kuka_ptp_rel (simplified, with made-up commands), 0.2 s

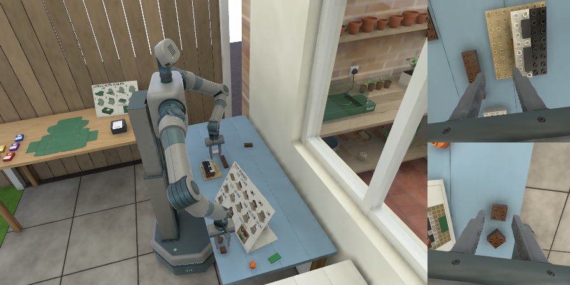R joints 55 83 -120 110 -131 35 -48, 261 -542 58, 0 0 -100, -99 -15 0, 50. L joints 54 34 -115 130 37 -80 28, 281 136 92, 0 0 -100, -99 -17 0, 50. Torso joints 889. Base. Camera 238 -1368 1358, 2 80 -60, 99 -7 -7

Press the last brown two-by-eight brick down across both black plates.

R: PTP_REL {A1 0.02, A2 0.09, A3 -0.01, A4 0.01, A5 0.07, A6 -0.06, A7 -0.13}
L: PTP_REL {A1 1.75, A2 1.50, A3 -0.28, A4 -4.83, A5 2.22, A6 5.02, A7 -4.71}
